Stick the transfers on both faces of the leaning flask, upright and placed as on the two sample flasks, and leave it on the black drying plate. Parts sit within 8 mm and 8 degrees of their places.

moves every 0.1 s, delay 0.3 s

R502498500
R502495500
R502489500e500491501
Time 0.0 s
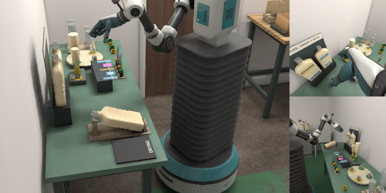C532 R447658630449574456437502577096t515488623i521606624m504606625r487607622l472604602e527682671

R502481500e500482503
R502473500e500474503
R502471500e498472502
R501473500e499474502
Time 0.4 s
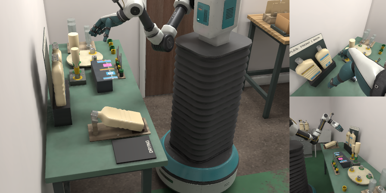C532 R447654630449574456437502577096t515488623i521606624m504606625r487607622l472604602e527678671

R501476500e500477503
R501480500e501479503
R501479499e501479503
R501479499e501478502
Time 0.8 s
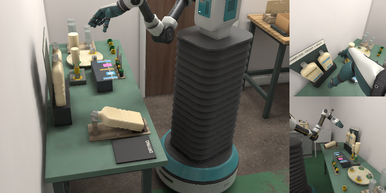C532 R447642631449574456437502577096t515488623i521606624m504606625r487607622l472604602e526667672

R502479500e501479502
R502482500e502481503
R502488499e503485503
hold
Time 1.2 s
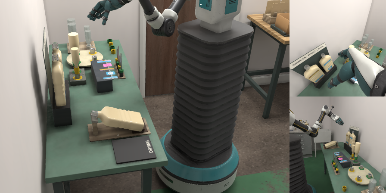C532 R447634630449574456437502578096t515488623i521606624m504606625r487607622l472604602e526658673

hold
hold
R501497500
hold
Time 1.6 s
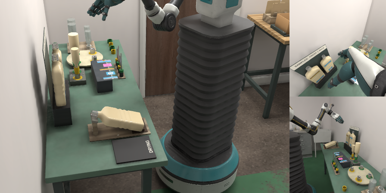C532 R447632630449574456437502578096t515488623i521606624m504606625r487607622l472604602e528654674

B501501501
B505507504
B512517509
B520528514
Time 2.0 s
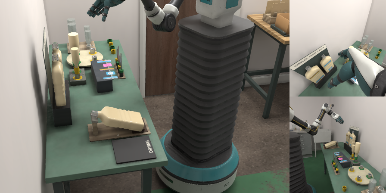C532 R447632630449574456437502577096t515488623i521606624m504606625r487607622l472604602e527654673

B526537520
B531545524
B535551527
B537553528
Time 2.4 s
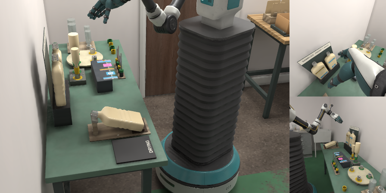C532 R450631612451574454434503575096t515488623i521606624m504606625r487607622l472604602e529654657

B536552528
B535550527
B531545524
B526538520
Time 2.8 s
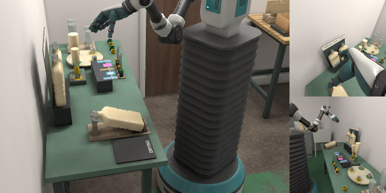C532 R459632572455574451428502569096t515488623i521606624m504606625r487607622l472604602e533654625

B520530515
B514519510
B506508505
hold
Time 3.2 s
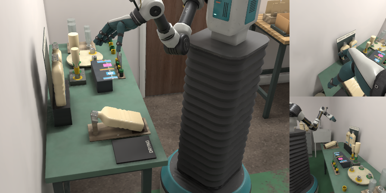C532 R468632544458574448424502565096t515488623i521606624m504606625r487607622l472604602e539654602

hold
hold
hold
hold
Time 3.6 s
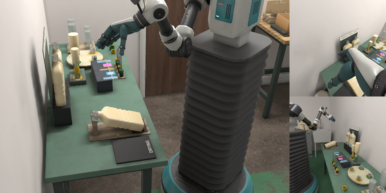C532 R469631542458574447423502564096t515488623i521606624m504606625r487607622l472604602e539654599

hold
hold
hold
hold
